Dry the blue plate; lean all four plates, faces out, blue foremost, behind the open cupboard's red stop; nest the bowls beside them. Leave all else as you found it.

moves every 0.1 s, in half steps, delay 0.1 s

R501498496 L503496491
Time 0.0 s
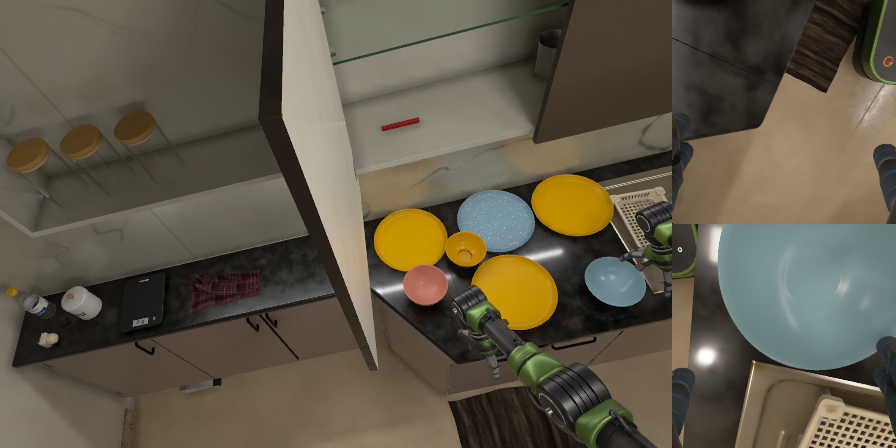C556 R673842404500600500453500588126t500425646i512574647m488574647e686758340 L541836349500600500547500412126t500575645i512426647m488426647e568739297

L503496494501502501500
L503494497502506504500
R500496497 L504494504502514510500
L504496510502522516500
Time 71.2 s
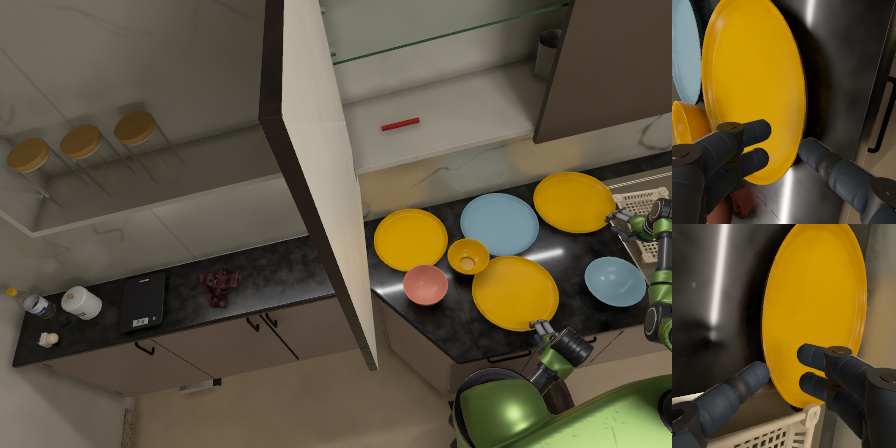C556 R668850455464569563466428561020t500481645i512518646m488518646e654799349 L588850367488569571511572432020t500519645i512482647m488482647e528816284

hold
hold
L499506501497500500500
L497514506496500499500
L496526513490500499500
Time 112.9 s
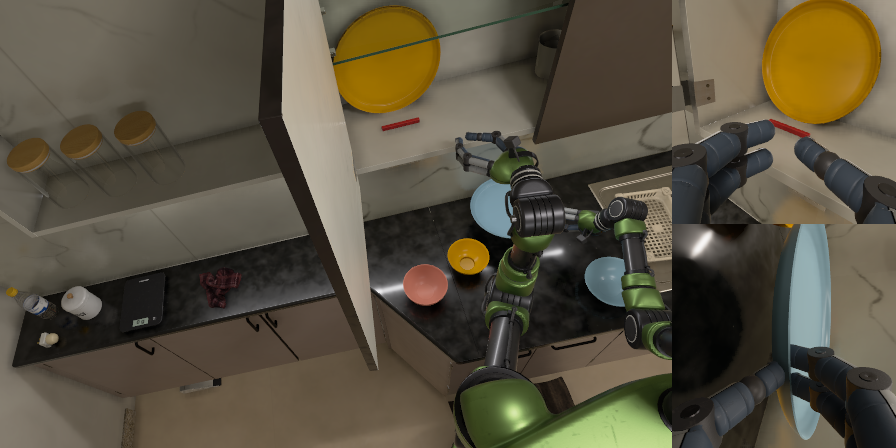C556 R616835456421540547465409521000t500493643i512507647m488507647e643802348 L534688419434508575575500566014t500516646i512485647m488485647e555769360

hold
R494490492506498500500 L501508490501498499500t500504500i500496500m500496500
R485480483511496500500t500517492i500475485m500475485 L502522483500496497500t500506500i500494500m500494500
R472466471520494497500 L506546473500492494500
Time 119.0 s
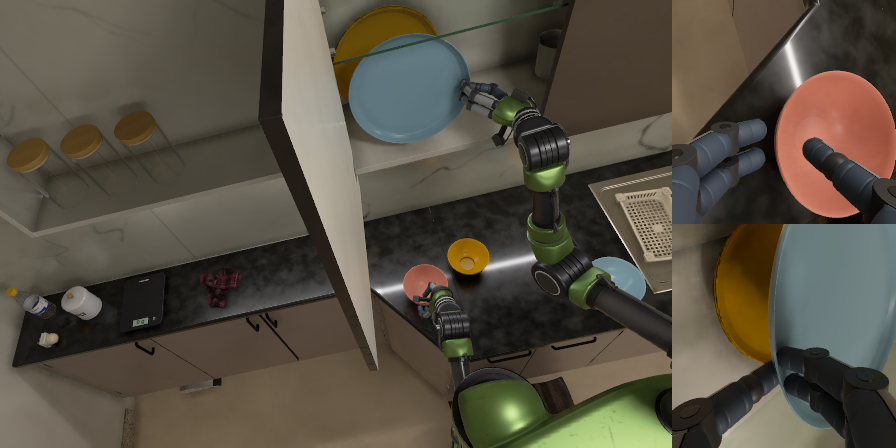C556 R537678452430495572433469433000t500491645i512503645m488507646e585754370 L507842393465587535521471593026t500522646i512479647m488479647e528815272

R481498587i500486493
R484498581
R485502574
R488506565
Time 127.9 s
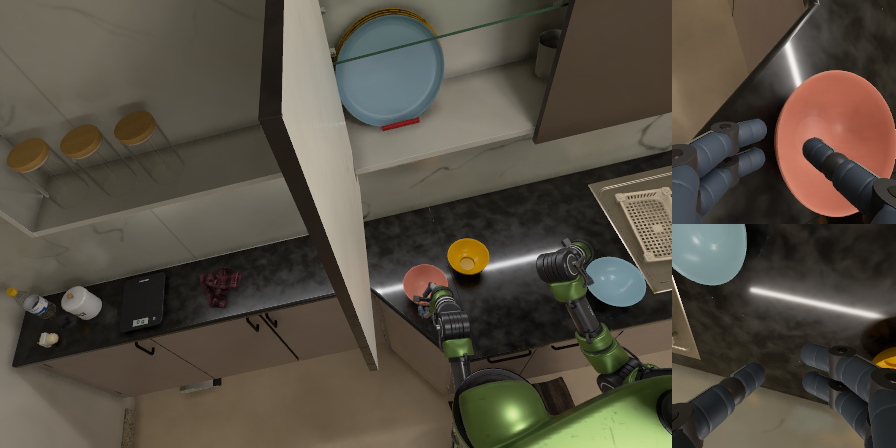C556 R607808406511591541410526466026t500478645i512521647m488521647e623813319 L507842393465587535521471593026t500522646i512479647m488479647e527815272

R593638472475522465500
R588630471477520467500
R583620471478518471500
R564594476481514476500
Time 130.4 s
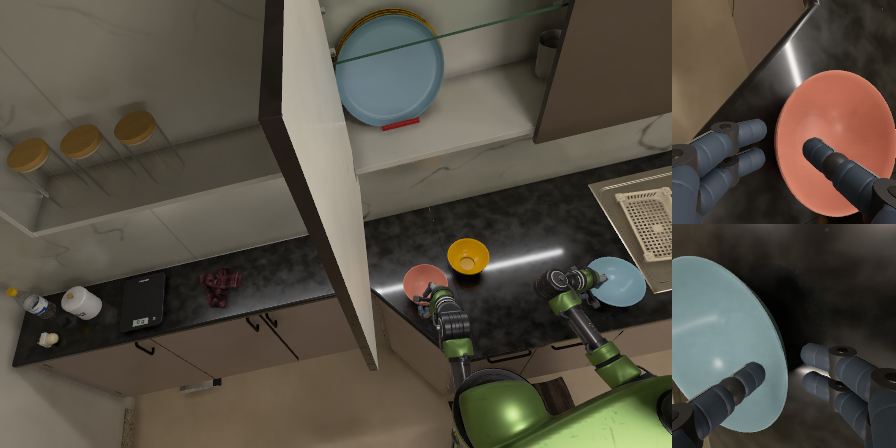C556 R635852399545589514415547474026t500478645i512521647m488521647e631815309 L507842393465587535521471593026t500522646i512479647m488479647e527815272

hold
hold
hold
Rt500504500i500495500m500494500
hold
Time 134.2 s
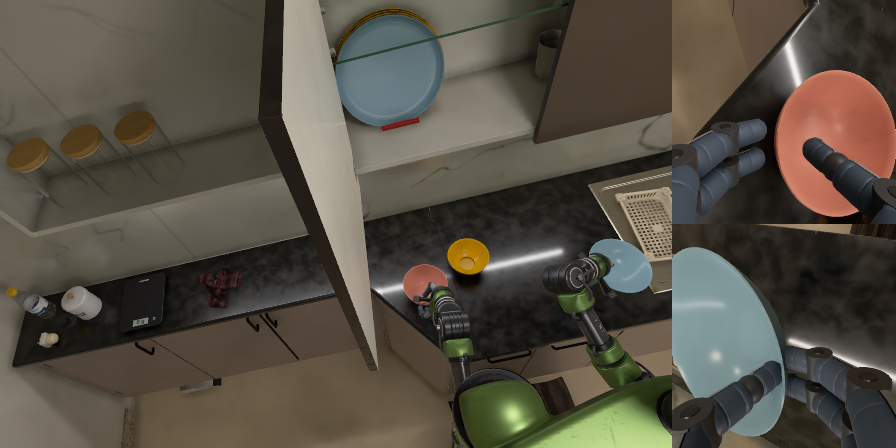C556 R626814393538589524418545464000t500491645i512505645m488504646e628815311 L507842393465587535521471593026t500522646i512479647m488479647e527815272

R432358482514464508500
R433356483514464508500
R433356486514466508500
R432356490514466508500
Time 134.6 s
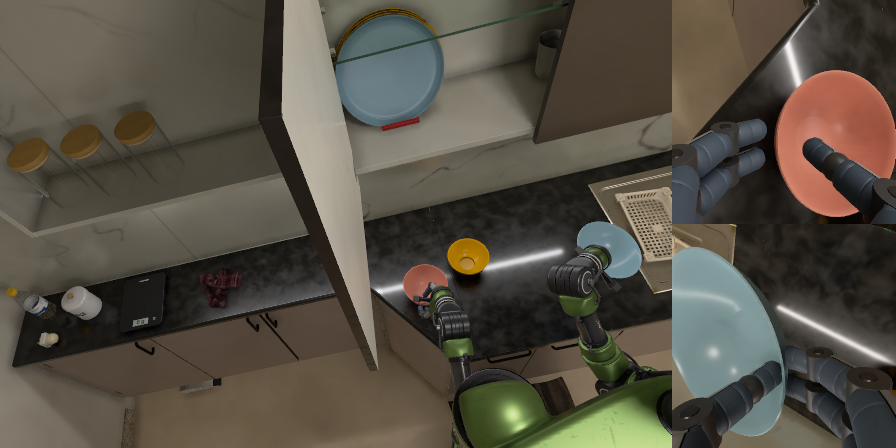C556 R615791391528589537424544452000t500491645i512505645m488504646e620812318 L507842393465587535521471593026t500522646i512479647m488479647e527815272

R431358495514468508500
R425362501514470505500
R421364505511474503500
R413368511510476501500
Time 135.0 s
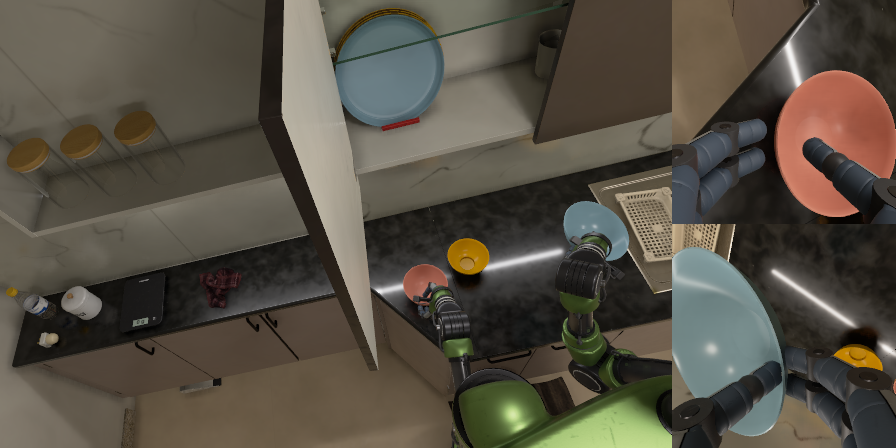C556 R603768390515586548432545442000t500491645i512505645m488504646e604805330 L507842393465587535521471593026t500522646i512479647m488479647e527815272

R407372514507478498500
R401376517506480497500
R399380517506482494500
R396382517504484493500
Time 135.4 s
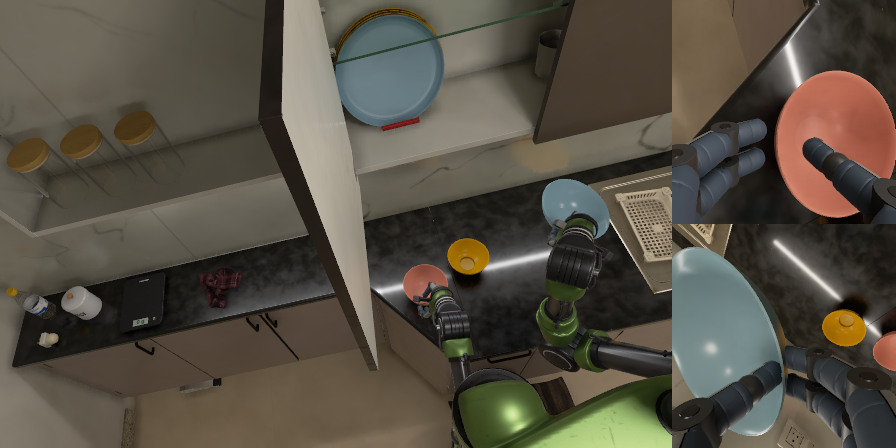C556 R588746393508584554440547435000t500491645i512505645m488504646e586790339 L507842393465587535521471593026t500522646i512479647m488479647e527815272

R394384515503484491500
R393384520503486489500
R395384524504486487500
R398386535504488484500
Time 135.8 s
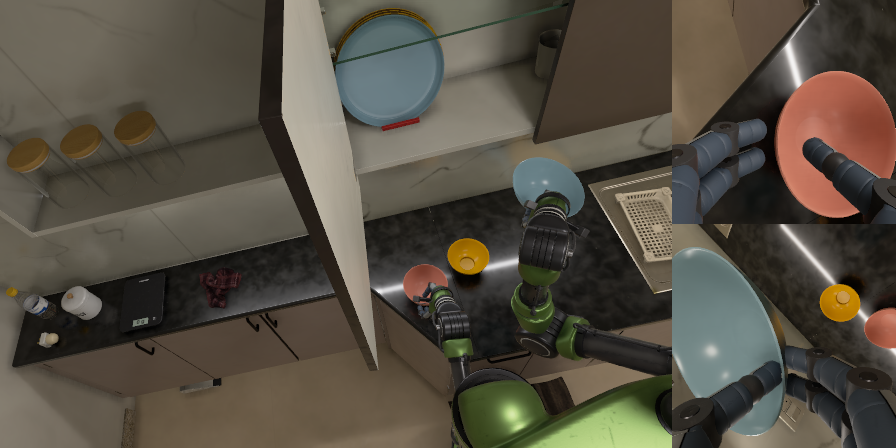C556 R569725396508583556450551431000t500491645i512505645m488504646e570772343 L507842393465587535521471593026t500522646i512479647m488479647e528815272

R405390548505488483500
R415398569508490480500
R429408587508490477500
R445426610508490477500t500518491m500483491
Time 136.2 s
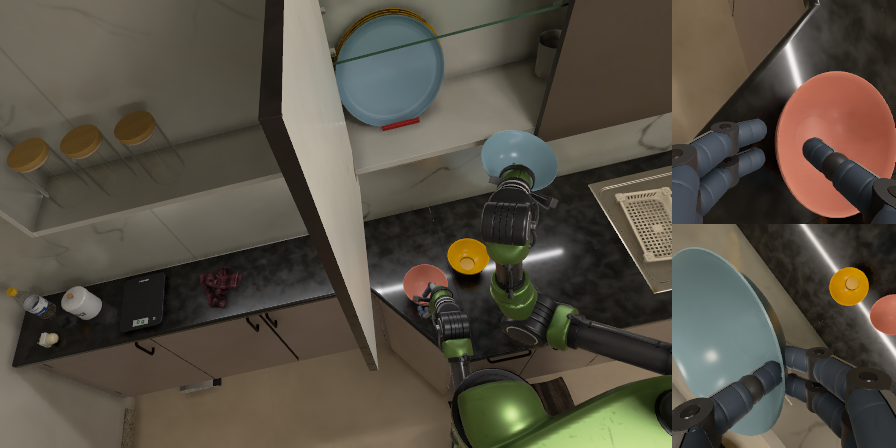C556 R552707404512581558459557429000t500491645i512505645m488504646e561754344 L507842393465587535521471593026t500522646i512479647m488479647e527815272

R462444627507490479500
R481468639507492481500
R498486644507492484500
R511502637505494486500
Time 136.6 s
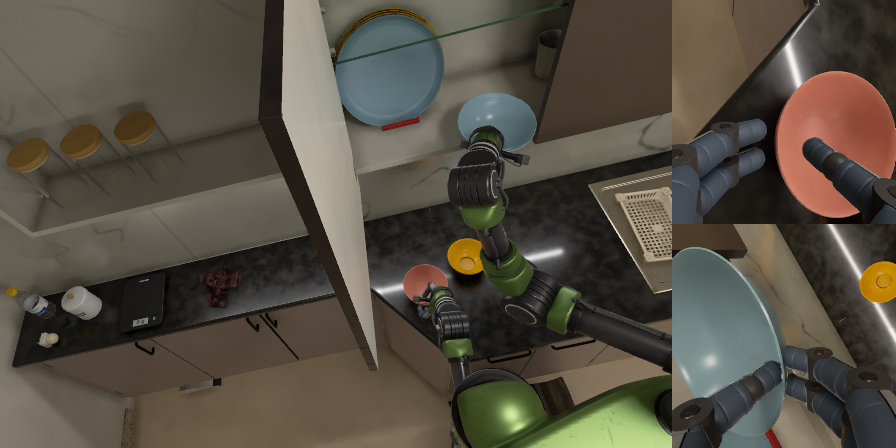C556 R544697423520577561471564429000t500491645i512505645m488504646e561741352 L507842393465587535521471593026t500522646i512479647m488479647e527815272

R519508620504494490500
R521512591504496493500
R519510565
R512508536501498499500
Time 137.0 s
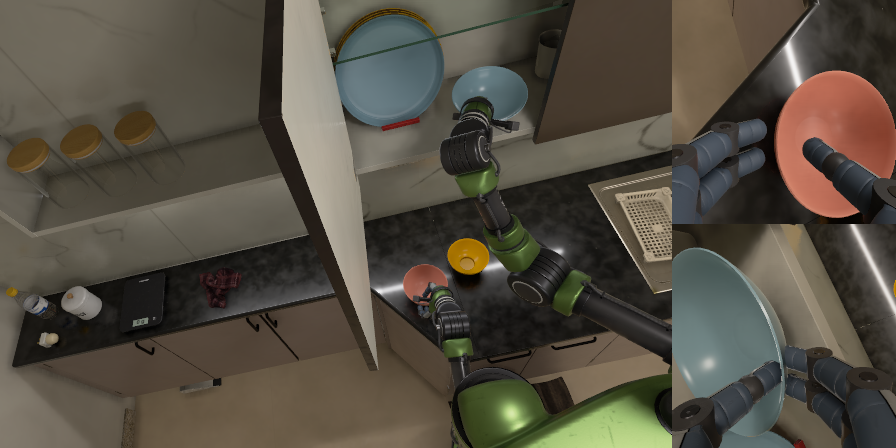C556 R545697443524574563477567429000t500491645i512505645m488504646e567736360 L507842393465587535521471593026t500522646i512479647m488479647e528815272

hold
hold
hold
hold
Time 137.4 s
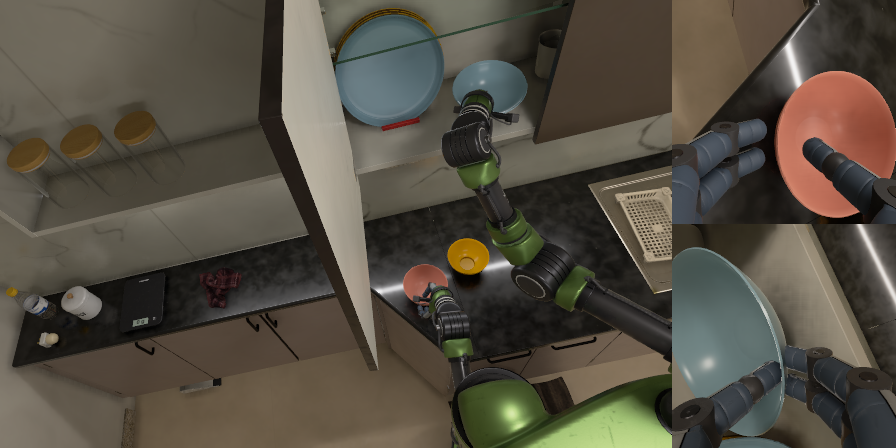C556 R546698448524574563479567429000t500491645i512505645m488504646e569736362 L507842393465587535521471593026t500522646i512479647m488479647e528815272

hold
R506498497
R508498497
hold
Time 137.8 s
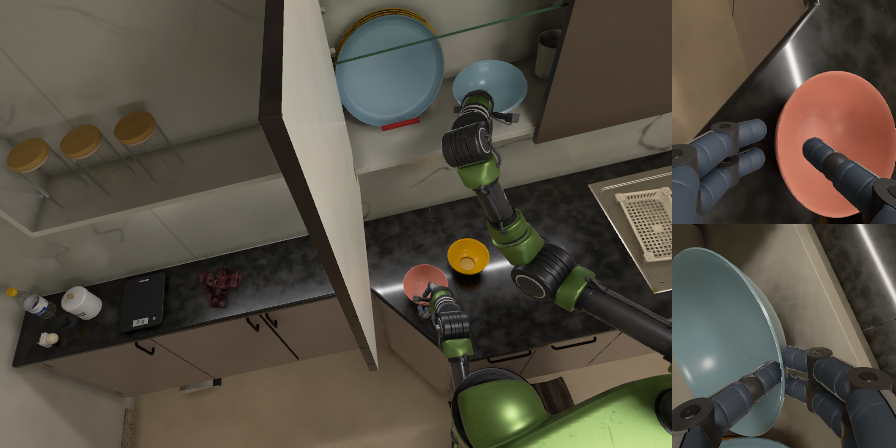C556 R547698448524574563479567429000t500491645i512505645m488504646e569736362 L507842393465587535521471593026t500522646i512479647m488479647e528815272

hold
hold
hold
R503500500499500501500 L501508501
R502502504496500502500 L500520503
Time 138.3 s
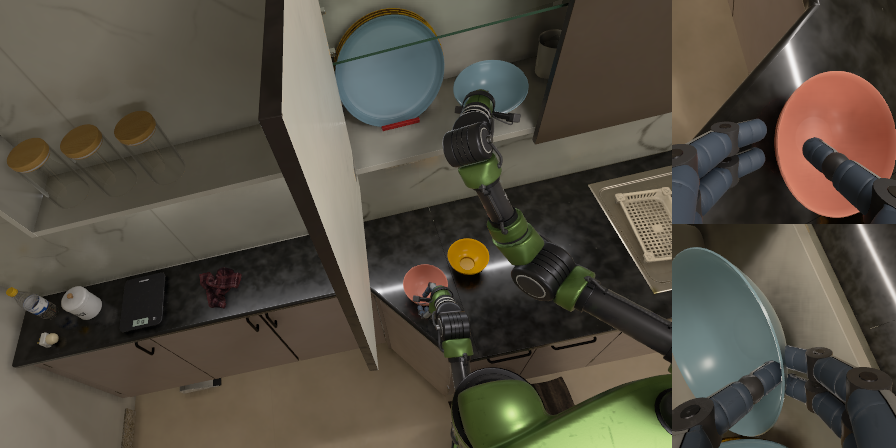C556 R547698448524574563479567429000t500491645i512505645m488504646e569736362 L507842393465587535521471593026t500522646i512479647m488479647e528815272

R503504508492500503500 L496536507
R503508511489500503500 L495546509
R503510511487500505500 L495546509
R503512511487498505500 L494540506
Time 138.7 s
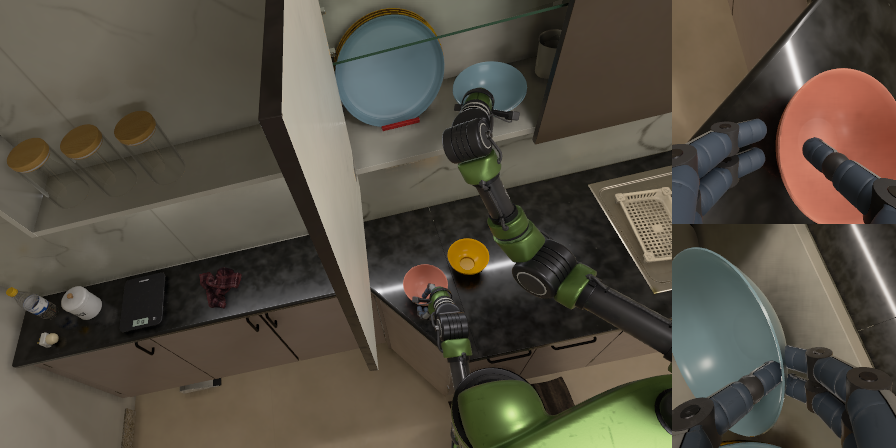C556 R547699449523576561478565427000t500491645i512505645m488504646e570734364 L506846394465587535521471593026t500522646i512479647m488479647e528815273

R503510508489498503500 L497524503
R502508504492498503500
hold
R504500498
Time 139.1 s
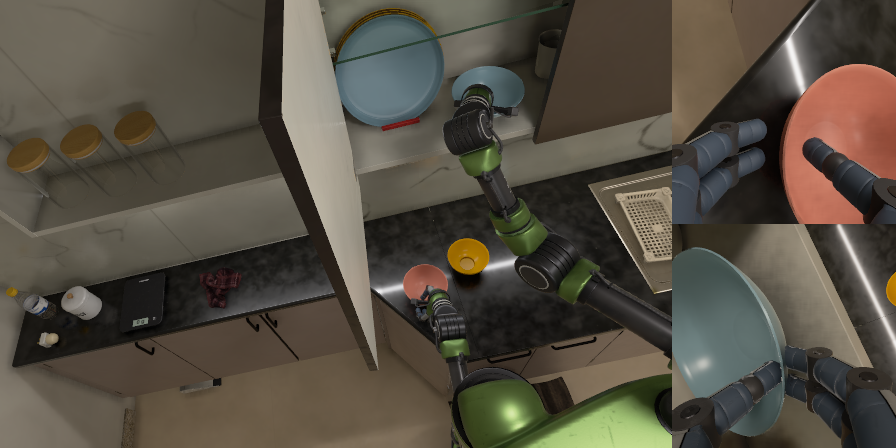C556 R547702452521581555477559422000t500491645i512505645m488504646e571731365 L505853396465587535521471593026t500522646i512479647m488479647e528815273

hold
hold
Rt500509496i500492497m500491496 Lt500494500i500505500m500505500
R503498497t500501500i500499500m500499500
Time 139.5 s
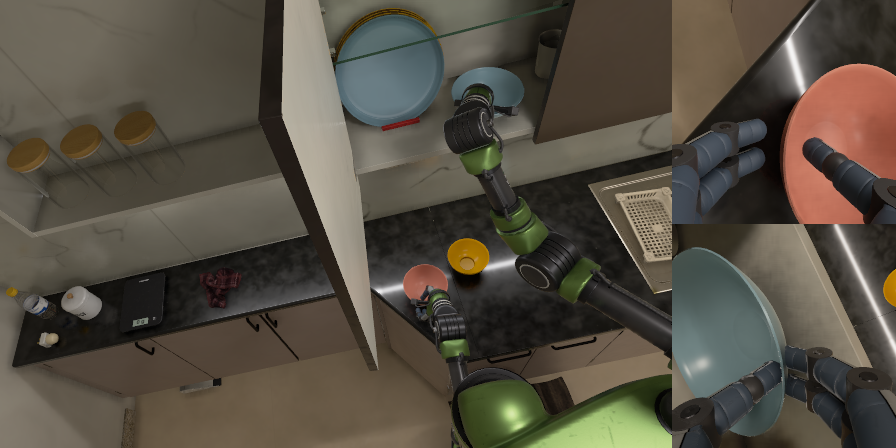C556 R547702452520581555477558422000t500491645i512505645m488504646e571731365 L505853395465587535521471593026t500522646i512479647m488479647e528815273

Rt500499500i500502500m500501500 Lt500494500i500505500m500505500
Rt500498500i500503500m500503500 Lt500494500i500505500m500505500
Rt500497499i500504499m500504499 Lt500494500i500505500m500505500
Rt500493500i500507500m500510500 L501500499t500494500i500505500m500505500
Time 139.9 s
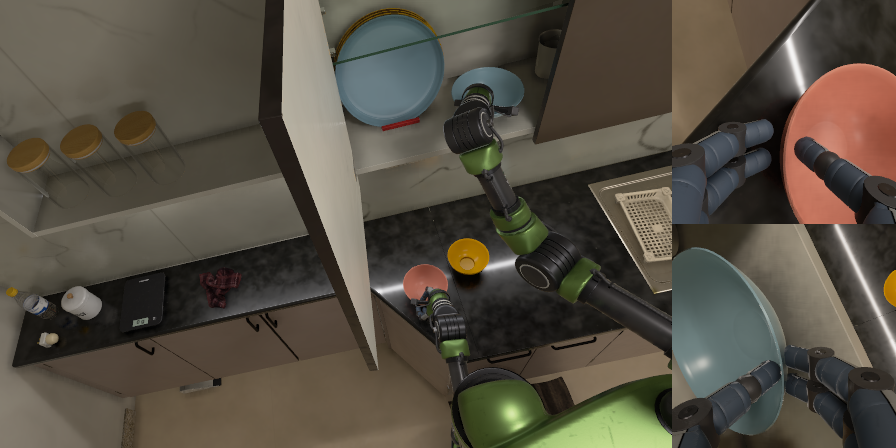C556 R547702452520581555477558422001t500489645i512507646m488506647e571731365 L505853395465587535521471593014t500516646i512484647m488484647e528815273

Ri500507501 Lt500494500i500505500m500505500
Rt500497500 Lt500494500i500505500m500505500
Ri500503501 Lt500495500i500505500m500505500
Lt500498500i500505500m500505500
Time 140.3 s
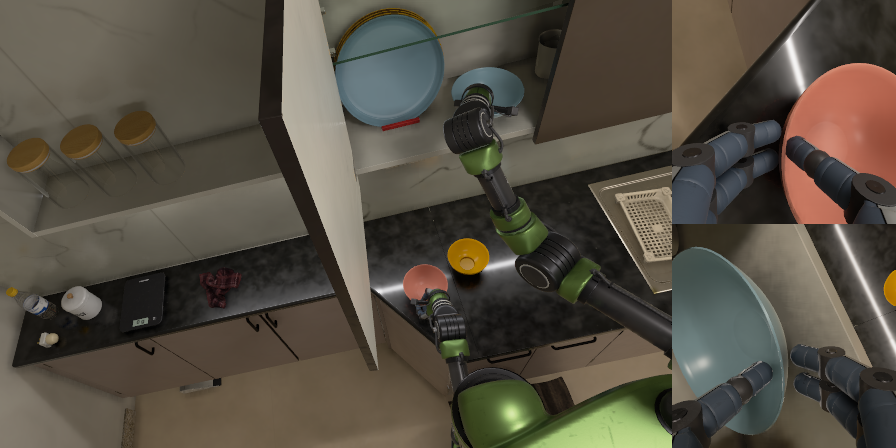C556 R547702452520581555477558422015t500483645i512514646m488515647e571731365 L505853395465587535521471593001t500509646i512490647m488490647e528815273

R504494496i500501500 L503494497t500495498i500503499m500504499
R503488494 L503488500t500487493i500508496m500509495
R501480490 L503476497t500480488i500513493m500514492
R500470489 L503460494t500479487i500515492m500516491
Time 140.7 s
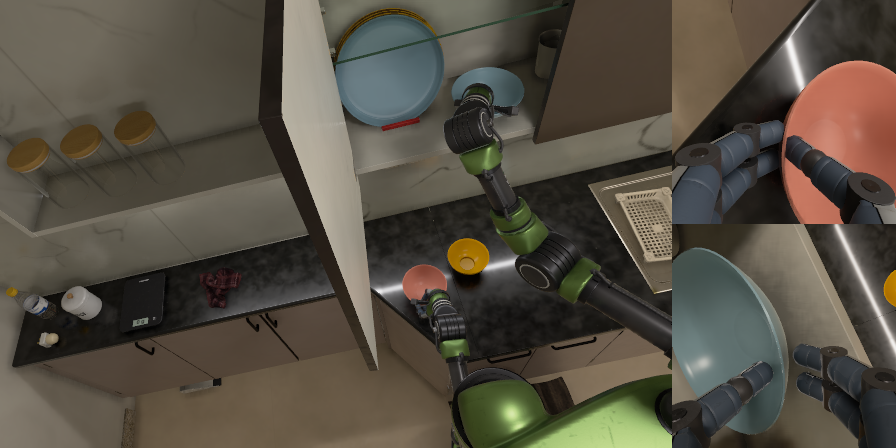C556 R547702452520581555477558422015t500483645i512515647m488516647e571731365 L505853395465587535521471593000t500507646i512493647m488492647e528815273

R500466486 L504442490t500480488
R500468486 L505426483t500481489
R501476487 L505416480
R503486491 L505416477
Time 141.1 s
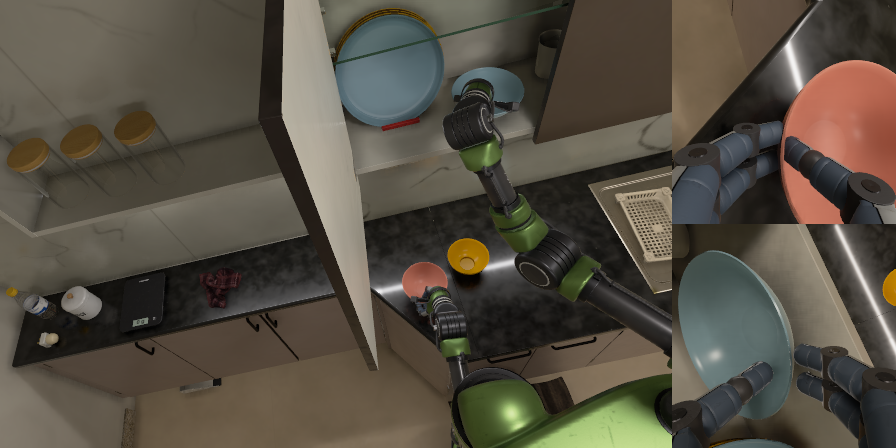C556 R546698450520581555477558422016t500483645i512515646m488516647e570727365 L505846395465587535521471593000t500505645i512493646m488492646e528815273

L505428480
L505444483
L504462487
L503478491
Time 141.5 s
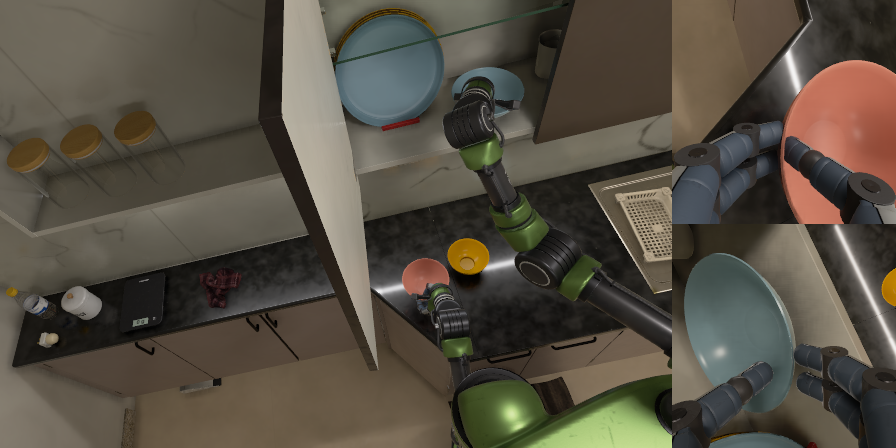C556 R546695449520581555477558422016t500483645i512515646m488516647e570726365 L506834392465587536522471593000t500505645i512493646m488492646e528815273

hold
L503494497
hold
hold
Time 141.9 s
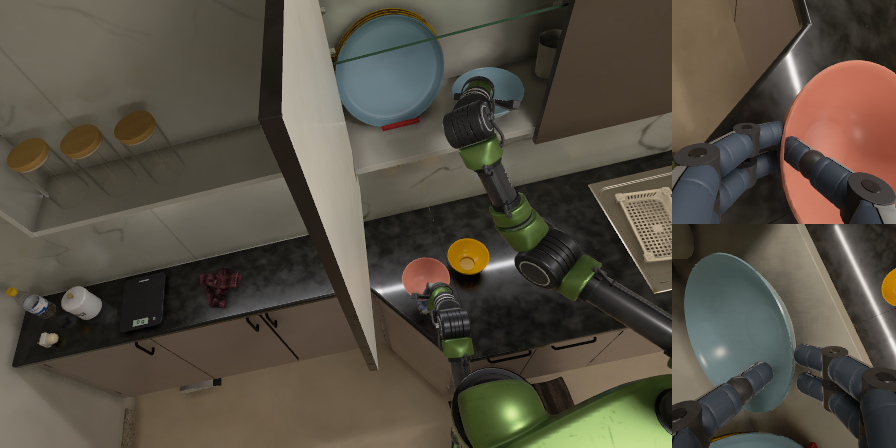C556 R546695449520581555477558422016t500483645i512515646m488516647e570726365 L506830390465587535522471593000t500505645i512493646m488492646e528815273

hold
hold
R505500486500500503500t500494500i500506500m500505500 L506490500503502500500
R506502473500500506500 L511480500507502498500
R512512453500500508500 L520462502514504500500
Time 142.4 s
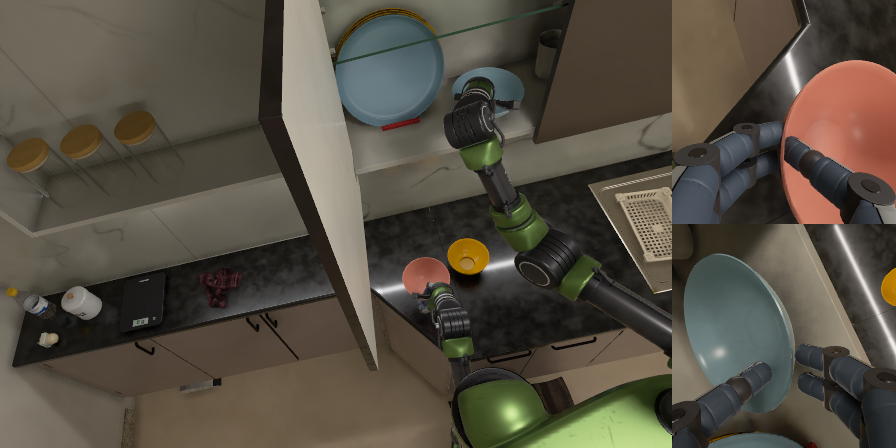C556 R546695449520581555477558422020t500481645i512518646m488518647e570726365 L506830391465586536522470593000t500505645i512493646m488492646e528815273

R518524437499500513500 L527446504520506499500
R528548424498498517500m500501500 L536426506527508498500
R538570420496498521500 L541410509532510498500
R546598428495496523500 L547400512535510498500
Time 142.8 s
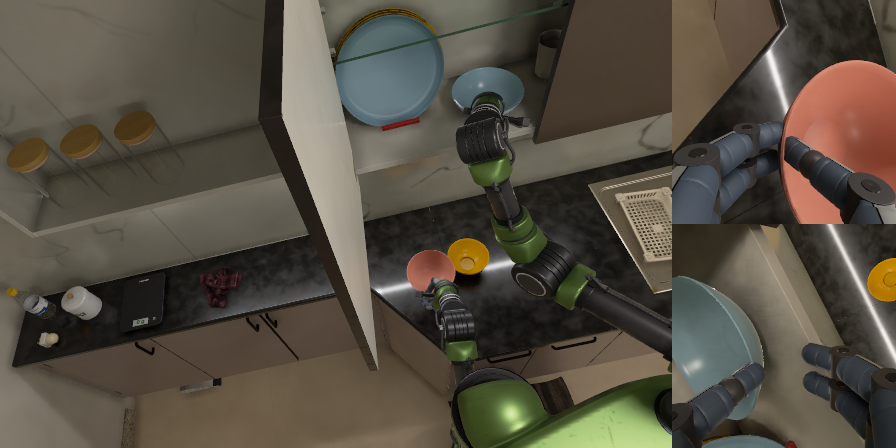C556 R548699441515582555474556422027t500477645i512521646m488521647e569734363 L510823392466583544524462589000t500505645i512493646m488492646e527815271

R556620441492496526500 L547394514537510496500
R564640462491496524500 L546396516537512496500
R570650481489496523500 L544398517535512498500
R574654498486494520500 L546400519535512498500
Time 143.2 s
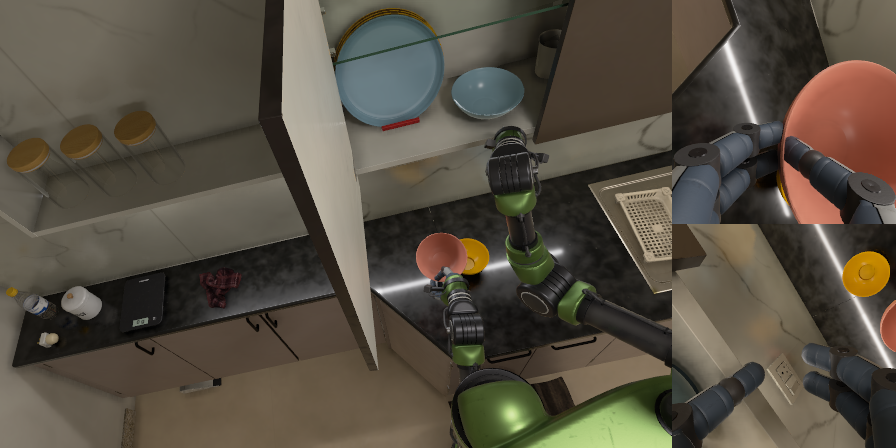C556 R555717431502585552468550420027t500477645i512521647m488521647e575756361 L517806394471573562528445579000t500505645i512493646m488492646e527815270

R575654508486494517500 L546400521535510498500
R580652515486494517500 L549398521535512498500
R580650521486494517500 L552394524534512499500
R580646526486496517500 L557388527535514498500
